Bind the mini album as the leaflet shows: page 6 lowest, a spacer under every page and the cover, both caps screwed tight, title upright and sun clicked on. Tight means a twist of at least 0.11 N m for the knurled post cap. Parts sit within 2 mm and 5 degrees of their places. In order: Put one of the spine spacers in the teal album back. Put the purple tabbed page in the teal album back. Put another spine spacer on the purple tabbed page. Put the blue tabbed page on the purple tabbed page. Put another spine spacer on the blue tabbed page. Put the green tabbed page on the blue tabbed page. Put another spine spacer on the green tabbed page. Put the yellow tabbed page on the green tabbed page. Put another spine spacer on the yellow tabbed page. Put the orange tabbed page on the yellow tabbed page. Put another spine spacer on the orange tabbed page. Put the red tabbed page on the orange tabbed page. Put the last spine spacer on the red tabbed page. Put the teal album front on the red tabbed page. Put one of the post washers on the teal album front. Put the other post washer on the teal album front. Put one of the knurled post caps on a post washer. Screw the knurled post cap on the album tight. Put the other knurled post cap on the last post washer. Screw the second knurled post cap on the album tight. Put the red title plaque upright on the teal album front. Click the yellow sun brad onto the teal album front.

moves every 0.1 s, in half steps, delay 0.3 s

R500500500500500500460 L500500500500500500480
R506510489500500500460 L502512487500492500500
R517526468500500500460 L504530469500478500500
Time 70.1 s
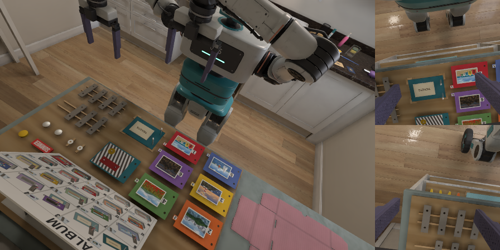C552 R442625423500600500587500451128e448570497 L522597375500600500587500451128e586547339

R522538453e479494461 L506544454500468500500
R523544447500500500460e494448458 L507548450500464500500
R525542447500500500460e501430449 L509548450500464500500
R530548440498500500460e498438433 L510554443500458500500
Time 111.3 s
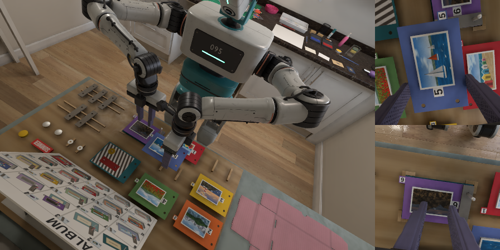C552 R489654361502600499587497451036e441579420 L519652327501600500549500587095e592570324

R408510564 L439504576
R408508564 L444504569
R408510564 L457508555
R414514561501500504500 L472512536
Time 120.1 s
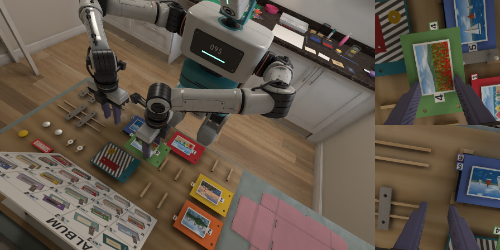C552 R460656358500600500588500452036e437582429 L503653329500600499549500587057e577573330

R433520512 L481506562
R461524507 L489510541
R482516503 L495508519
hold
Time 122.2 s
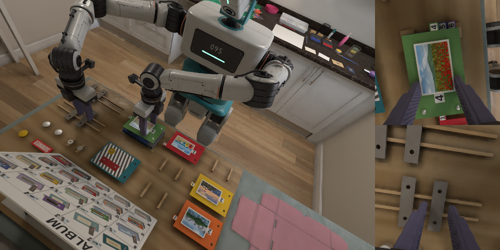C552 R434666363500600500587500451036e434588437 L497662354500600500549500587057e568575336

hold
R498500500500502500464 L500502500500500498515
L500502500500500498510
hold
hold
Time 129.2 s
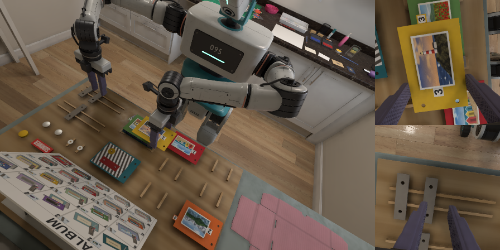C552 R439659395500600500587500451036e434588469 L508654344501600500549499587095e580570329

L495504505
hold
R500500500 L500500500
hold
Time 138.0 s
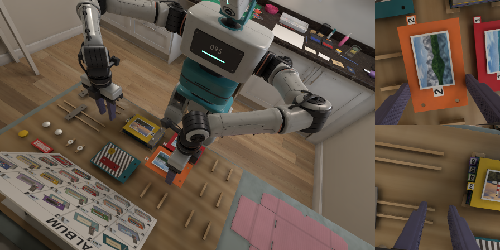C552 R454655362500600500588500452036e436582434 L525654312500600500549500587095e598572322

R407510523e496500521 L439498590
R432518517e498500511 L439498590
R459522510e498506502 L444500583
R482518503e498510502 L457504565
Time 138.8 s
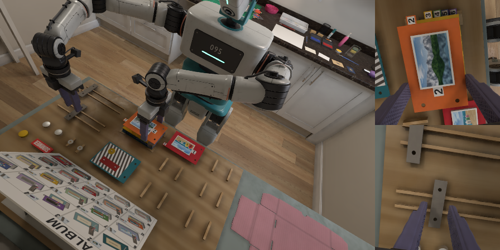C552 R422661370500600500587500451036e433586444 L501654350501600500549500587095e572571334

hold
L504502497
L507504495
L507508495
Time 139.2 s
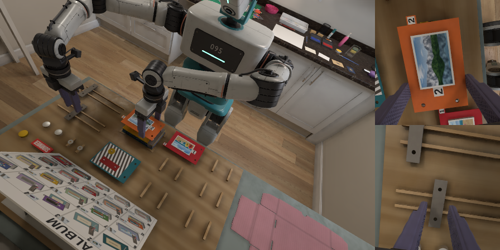C552 R422661370499600500587500451036e433586444 L499655353500600500549500587095e570571335

R500502500 L504514497
R500516500 L500522500
R500530502 L500528500
R500532502 L500526500
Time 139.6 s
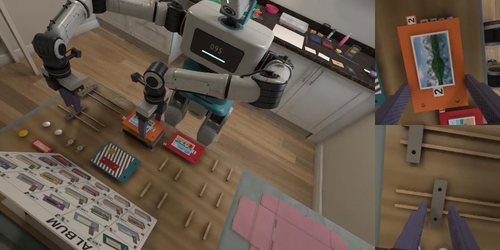C552 R422661370499600500587500451036e433586444 L500656352500600500549500587095e571572334

R500526500 L500520500
R500516500 L500510500
hold
hold
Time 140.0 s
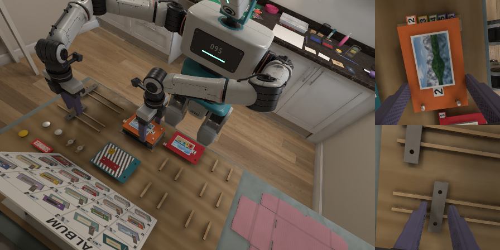C552 R422667370499600500587501451036e433588443 L500662352500600500549500587095e570575334

R500500500500500500464 L500500500500500500514
L500500500500500500510
hold
hold
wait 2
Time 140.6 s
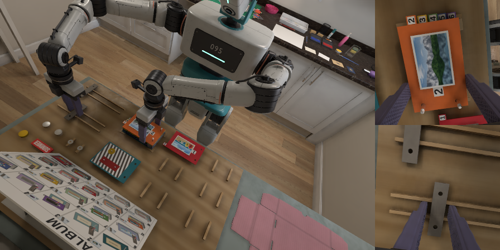C552 R422668370499600500587501451036e433589443 L500663352500600500549500587095e570575334

R500498500 L500498500
R500486500 L500484500
R504472499 L504466499
R517458495 L526454495
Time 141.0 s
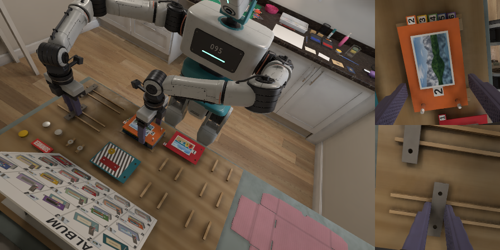C552 R422668370499600500587501451023e433589443 L500663352500600500549500587105e570575334

R535452492 L553456490500498500503
R566464484e504480487 L581476485
R590482479e506482477 L601500483e587478466
R602492477 L611514482e596484468
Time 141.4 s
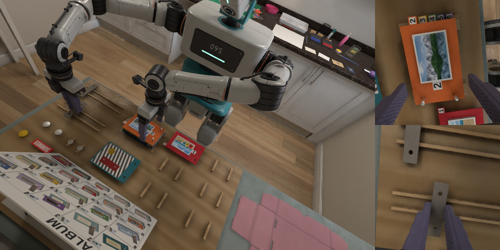C552 R423663370499600500587500451023e433587444 L502656352500600500549500587105e573571333

R602492477 L611516482e598490472
R601492475 L609518482e600498478
R601492475 L603518483
R602494477 L579524487502502498500
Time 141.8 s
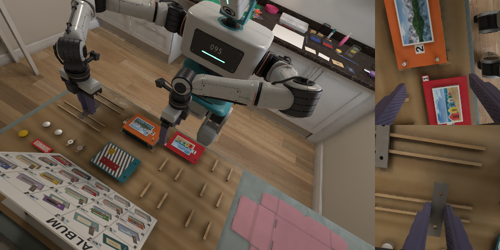C552 R444657365499600500587501451023e434583438 L525655347499600500548501588108e597566324

R602494477 L550528493
R601494475e526488440 L522520496
R601494475e531484437
R602494477e537484436 L500502500
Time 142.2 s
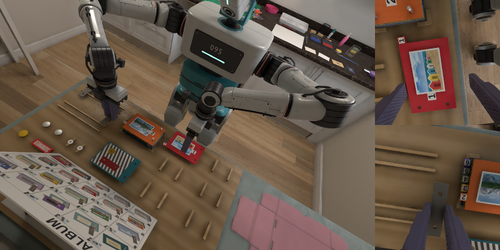C552 R466655359499600500587501451023e438582427 L544660344499600500549500587108e613568322

R602494477
R597492476
R594494479 L500498500
R574502484
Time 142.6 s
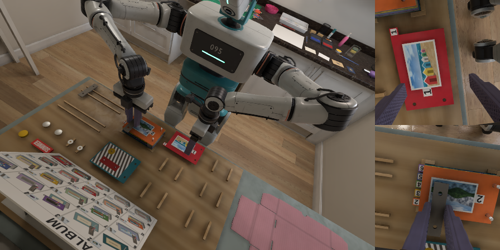C552 R488654354499600500587501451023e446579412 L546662344500600501549500587108e613568321

R549508489
R523508494
hold
hold
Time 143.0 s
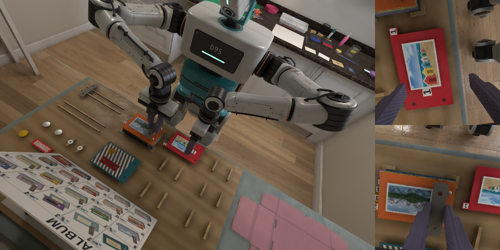C552 R505654350499600500587501451023e453578403 L546661344500600500549500587108e613568321

hold
R497500496
R495502493
R497508492
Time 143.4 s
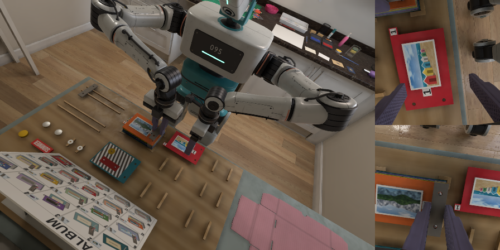C552 R508655349499600500587501451023e455579401 L546661344500600500549500587108e613568321

R500514498500498500500
R500520500
R498526500
R500524500
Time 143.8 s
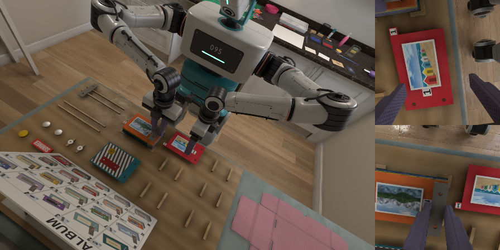C552 R507656348500600500587500451023e455580401 L546661344500600500549500587108e613568321

R500524500500500500515
R498516500500500500510
Re498494502
hold
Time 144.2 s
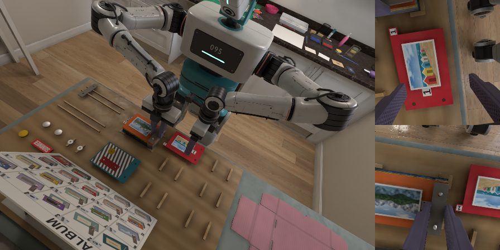C552 R507659348500600500588500452023e455582401 L546661344500600500549500587108e613568321

R500498500
R500488500
R498476500 L499500496
R487460508 L498502480
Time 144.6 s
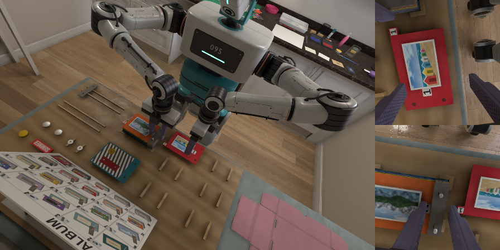C552 R507662348500600500588500452033e455582401 L546661344500600500549500587108e613568321

R473454519500500500503 L495506464
R445470534 L496516468
R422492551 L497526482498500500500
R411504557e444498583 L499528494
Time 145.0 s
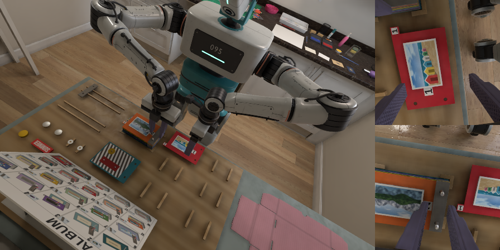C552 R505655349500600500588500452033e452579404 L546662341500600501549499587108e614569321

R411506557 L500524500498500500460
R413506557 L500514500500498500460
R413506559 L500504500500500500460
R411506559
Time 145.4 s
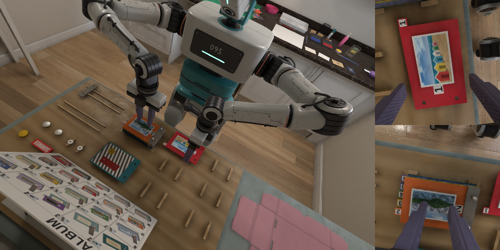C552 R488653360500600500588500452036e441579422 L545667337500600500549500587108e613572320

R411506559
R413506557 L500500500
R411506557e491506585
R411506557
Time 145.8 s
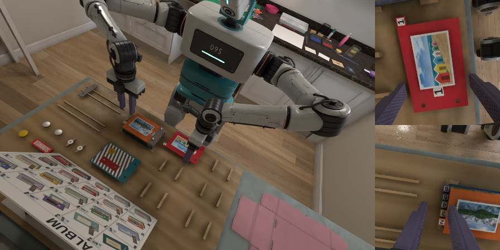C552 R472654371500600500588500452036e435581437 L545668337500600500549500587108e613572320

R413506557500502502500 L500500500500500500490
R413506557 L500500500500500500490
R411506557 L500496500500500500490
R413508557 L500474500
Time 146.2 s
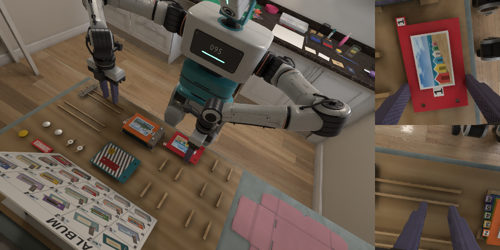C552 R453656384500600500588500452036e433584457 L545668337500600500549500587095e613572320

R420510551 L498446500e508468509
R440518538 L487430505
R462524525 L469428510
R482518511 L442456517
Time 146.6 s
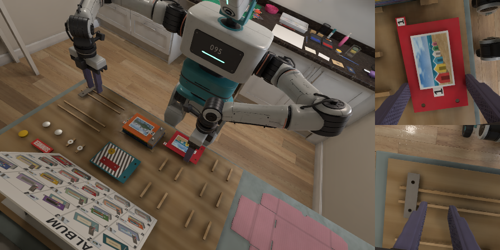C552 R434657397500600500587500451036e434588472 L545666337500600500549500587095e613571320

L419484525
L408502529
L406502530
L408504529e411504527
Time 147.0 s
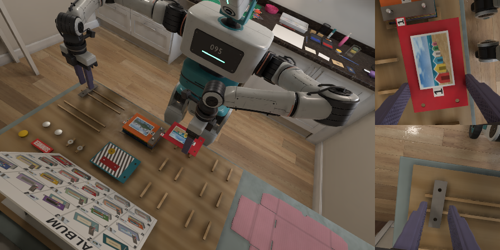C552 R424661403500600500587500451036e436590477 L538652339500600500549500587095e609565323

L408504529
L409504527
L415504526
L437508520
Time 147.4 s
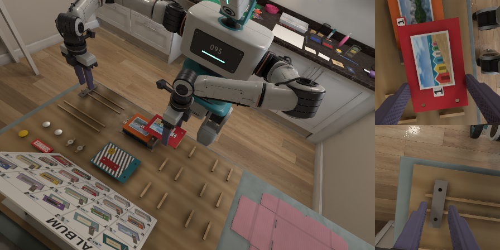C552 R424661403499600500587501451036e436590477 L518653346501600500549499587095e588566327

L459512512500500502500
L480510504
L494504501
hold
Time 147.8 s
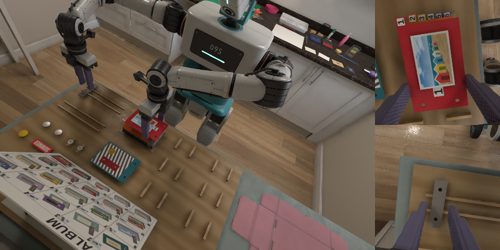C552 R424661403499600500587501451036e436590477 L501654352501600500549499587095e572570335

hold
L506500497
R500502500 L511504494
R500516500 L509510494
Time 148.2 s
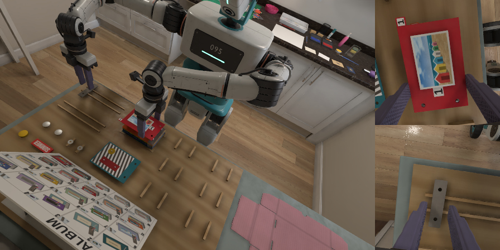C552 R424661403499600500587501451036e436590477 L498655353500600500549500587095e570571336

R500530500 L504516499
R500534502 L500524500
R500528502 L500530500
R500516502 L500520500
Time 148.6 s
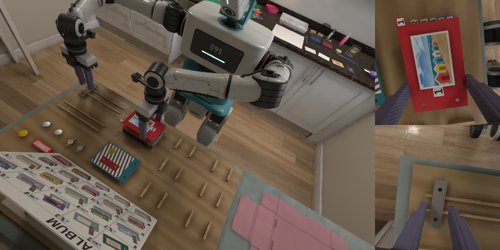C552 R424662403499600500587501451036e436590477 L500656352500600500549500587095e571571335

hold
L500500500498500500500
R500498500500500498464 L500500500498500500514
L500500500500500500510
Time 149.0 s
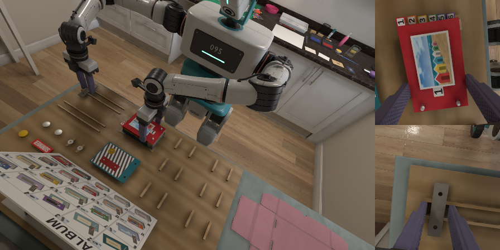C552 R425668403500600500587501451036e435591477 L500661352500600500549500587095e570574334

R500500500500500500500
hold
hold
hold
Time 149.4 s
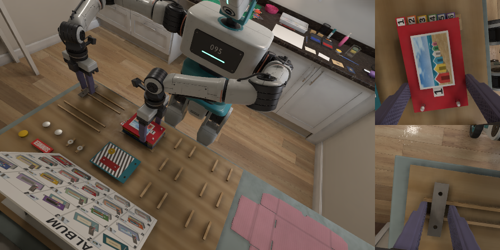C552 R424668403500600500587500451036e435591477 L500661352500600500549500587108e570574334

R500498500 L500498500
R500488500 L500490500
R502472498 L498476498
R514458489 L491462485503500504500
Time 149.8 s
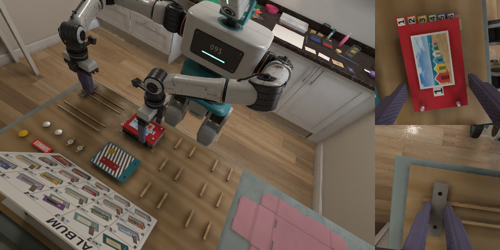C552 R425668403500600500587500451023e435591477 L500661352500600500549500587105e570574334

R533452480 L480456467503500508507
R558464463e494480467 L466476439507500515500
R576484451e489482451 L453500419512500520500
R585492444e489486441 L446512408512500522500
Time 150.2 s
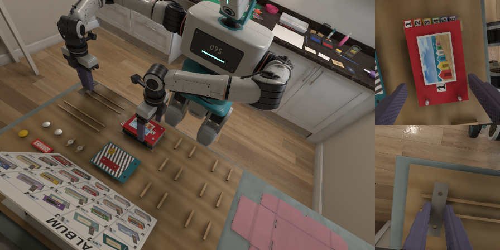C552 R428660401500600500587500451023e435589476 L498654348497600501549500587105e572571334

R589496445e492484432 L444514407512500522500
R588494445 L444514409512500522500
R587494443 L448516416510498523500
R587494443 L462524436507498517500
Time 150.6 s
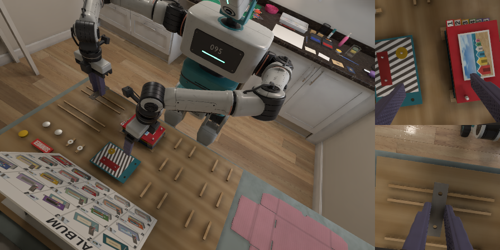C552 R446657389499600501587501451023e433585463 L487655330482598511549499587112e573581331

R588494445 L477528462504500509500
R588494445 L487518484499500506500
R588494445e522480411 L493506495
R587492443
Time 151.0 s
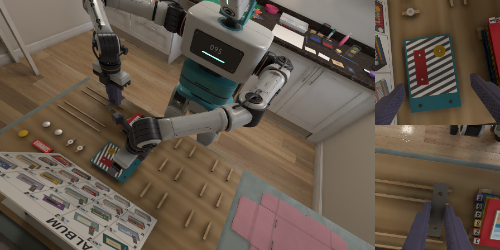C552 R464656377499600500587501451023e433583445 L479660316471594518549498587112e567591334

R587492443 L500500500500500500500
R588496445500500500500
R588494445
R586494446
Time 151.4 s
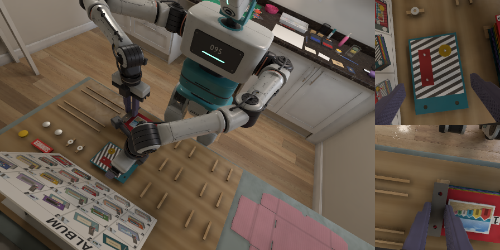C552 R483654365500600501587501451023e439579424 L478660315470594517549500587112e567591334

R580496449e554492429
R562502460
R542508472
R520508486
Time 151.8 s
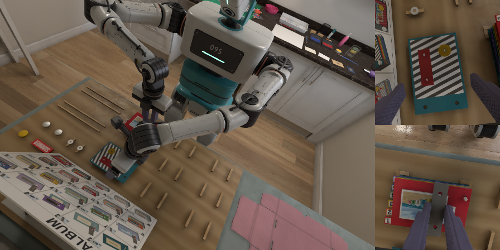C552 R500653354499600501587501451023e448579410 L478660315470594517549500587112e567591334

hold
hold
hold
hold
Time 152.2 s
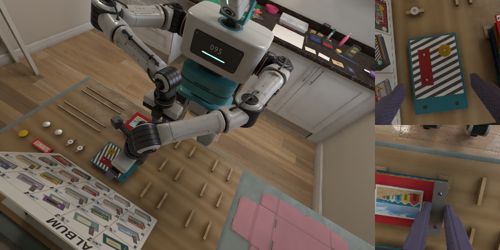C552 R507655349499600501587501451023e455579401 L478660315470594517549500587112e567591334

R499500496
R497502494500498498500
R499508496
R500514498
R500522500
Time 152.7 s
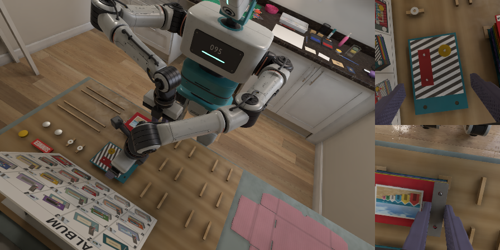C552 R507655348500600500587501451023e455579401 L478660315470594517549500587112e567591334

R500526500500500500514
R500518500500500500510
hold
R500500500
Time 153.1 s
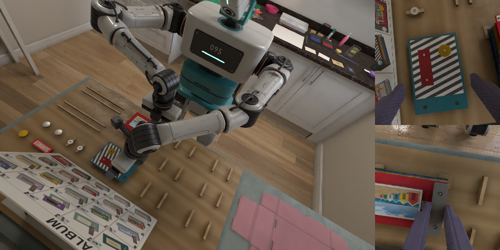C552 R507658348500600500588500452023e454581401 L478660315470594517549500587112e567591334

hold
hold
L500502500
R500492500 L500516500
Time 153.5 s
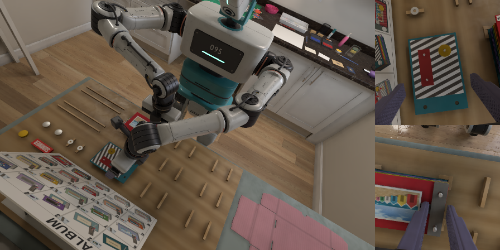C552 R507660348500600500588500452033e454582401 L478660315470594517549500587112e567591334

R498482500 L500528500
R487466498 L500532500
R471458499500500502497 L500526500498500500460
R441472499e475484531 L500514500498500500460
R413494500e463498543 L500504500500500500460
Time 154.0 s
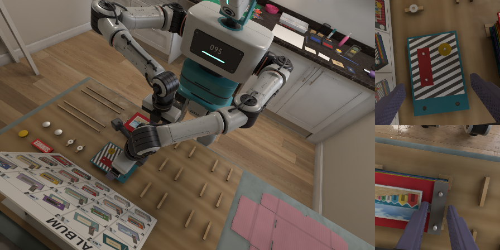C552 R507658348501600500588500452033e454581401 L478664315470594517549500587112e566593335

R398506496e464504545
R397510493
R400508486 L500500500500500500490
R399510482 L500500500500500500490
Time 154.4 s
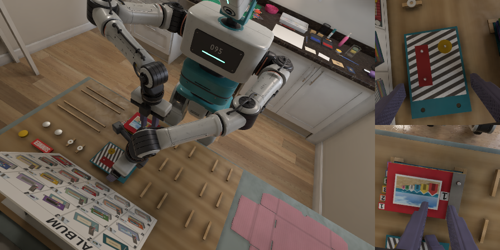C552 R495652348500600500588500452030e449579407 L478667315470594516549500587111e567595335

R402510473 L500500500500500500490
R404510465
R407510458
R410510454e517506472 L500498500
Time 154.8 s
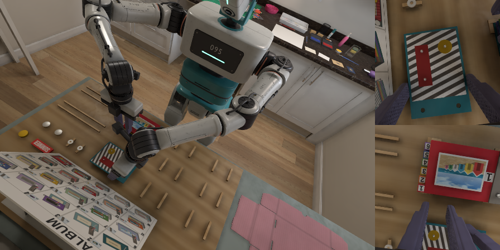C552 R470655345500600501588500452030e444582415 L478667315470594517549500587099e566595335

R413510449 L500482500
R422512449 L502462502
R442520464 L509444515
R465524476 L517438536
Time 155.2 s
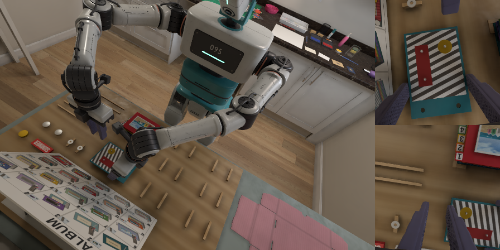C552 R450657336501600501588500452030e447585409 L478667315470594517549500587099e567594335

R485516486 L532454561
R497506494498502502500 L543478581e567456467
L550492593
L550496595
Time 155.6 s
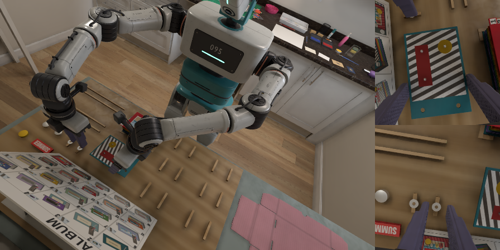C552 R438661330501600501588500452030e452589402 L480655321470594516548501587099e575585329

L548496593
L544498585
L535504567
L524510544
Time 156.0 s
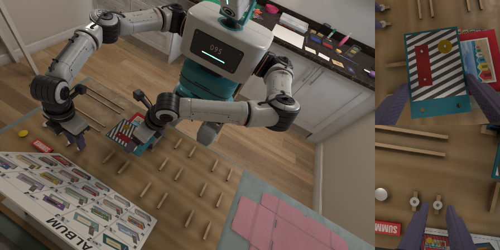C552 R438661329500600501587501451030e452589403 L491653340470594516548501587099e587577324

L512508522
hold
L500500500
hold
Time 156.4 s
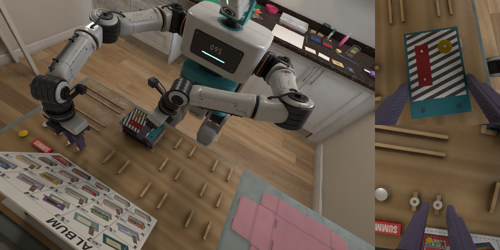C552 R438661329500600500587501451030e452589403 L498654353470594516549500587099e590575324

hold
L502502498
R500504500 L504506497
R502516500 L504510497
R502530500 L502514500
